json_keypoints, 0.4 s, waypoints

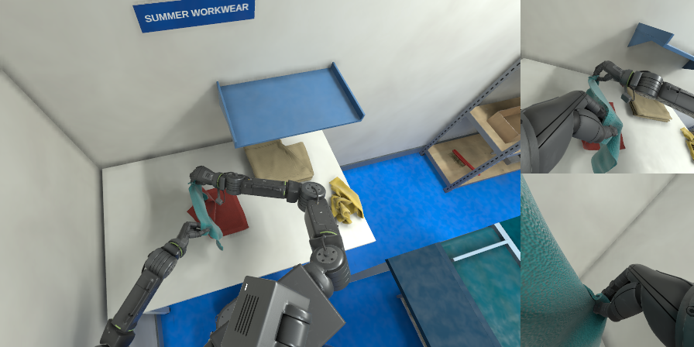R 652 -67 195, 52 34 -79, 66 43 62, 1, tips 16 26 105, 18 40 105, 6 39 106, -11 38 102, -23 47 92. L 422 2 265, -26 -81 -53, -96 15 25, 0, tips 14 -34 105, 19 -47 107, 4 -43 107, -10 -38 102, -23 -40 92. Base. Camera 119 49 1214, 35 -32 -88, -59 -80 6
{"right": {"points": [590.3, -108.0, 289.6, 645.5, -71.8, 188.8, 659.2, -62.8, 201.8], "thumb": [16.4, 26.0, 105.5], "index": [18.5, 39.9, 104.8], "middle": [6.5, 39.1, 105.8], "ring": [-10.6, 37.6, 102.4], "little": [-22.8, 46.7, 91.6]}, "left": {"points": [453.9, 98.4, 328.6, 412.8, 3.2, 267.5, 432.0, 0.2, 262.5], "thumb": [13.6, -33.7, 105.0], "index": [19.1, -47.3, 107.0], "middle": [4.4, -42.7, 107.4], "ring": [-10.4, -38.3, 102.1], "little": [-22.8, -39.8, 91.9]}, "base": [0.0, 0.0, 0.000]}

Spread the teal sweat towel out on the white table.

{"right": {"points": [572.5, -112.0, 290.1, 624.6, -71.1, 189.6, 637.0, -61.4, 202.0], "thumb": [14.9, 52.1, 95.4], "index": [15.4, 26.3, 98.3], "middle": [4.3, 31.3, 101.8], "ring": [-10.6, 37.7, 102.4], "little": [-22.7, 46.3, 91.0]}, "left": {"points": [415.2, 71.8, 314.1, 375.6, -21.0, 248.4, 395.0, -24.5, 244.8], "thumb": [14.6, -51.6, 97.6], "index": [16.7, -31.6, 100.7], "middle": [4.0, -34.3, 103.3], "ring": [-10.4, -39.0, 102.1], "little": [-22.6, -40.5, 91.9]}, "base": [0.0, -0.2, 0.000]}
